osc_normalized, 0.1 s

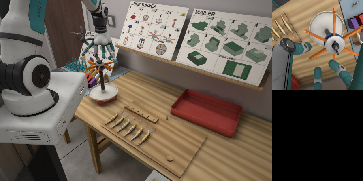R 166 507 1126, -2 -3 -100, 41 91 -3, 52, tips 0 -34 147, 112 -37 129, 18 29 146, -20 28 147, -113 -37 129. Base. Camera 420 -452 1561, -6 83 -56, 100 7 -1

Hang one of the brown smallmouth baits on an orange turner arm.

[0.107, -0.125, -0.064, -0.034, 0.021, -0.010, 0.34, 0.000, 0.000, 0.000, 0.000, 0.000, 0.000, 0.000, 0.000, 0.000, 0.000, 0.000, 0.000, 0.000, 0.000, 0.000, 0.000, 0.000, 0.000]
